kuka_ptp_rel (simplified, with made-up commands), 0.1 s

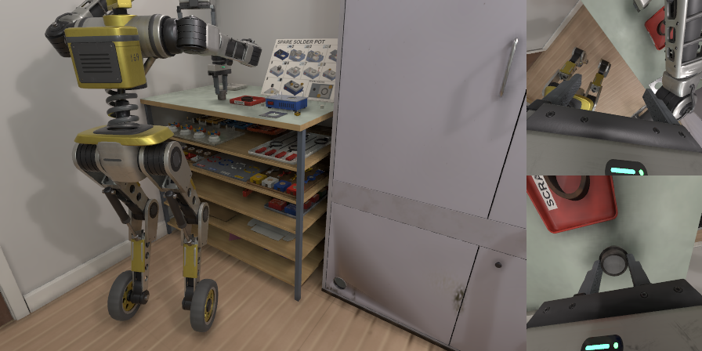R joints 73 27 -70 77 -107 98 -18, 527 -150 903, 0 0 -100, -90 44 0, 44. L joints 125 -13 -83 68 -58 100 -83, 321 -141 1166, 0 0 -100, 20 -98 0, 110. Torso joints 394. Base. Camera -974 -631 1156, 90 17 -41, 18 -98 -3

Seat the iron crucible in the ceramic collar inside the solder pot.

R: PTP_REL {A1 0.26, A2 3.36, A3 0.80, A4 2.69, A5 1.18, A6 1.03, A7 -0.65}
R: GRIP(34.2)
